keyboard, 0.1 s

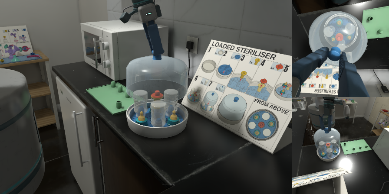R 33 183 795, 27 96 4, -16 0 99, 34. Camera 458, 0 41 91, 100 1 0

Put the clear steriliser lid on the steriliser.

> f10 x9
